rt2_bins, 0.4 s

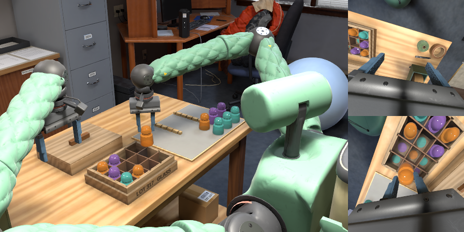R 671 -157 182, 0 -1 -100, 73 68 -1, 40. L 610 278 325, 0 0 -100, 0 100 0, 110. Base. Camera -214 875 883, 53 -73 -43, -81 -58 -2

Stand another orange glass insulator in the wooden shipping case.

0 137 159 106 128 128 128 185 128 129 128 127 128 128 0 128 128 128
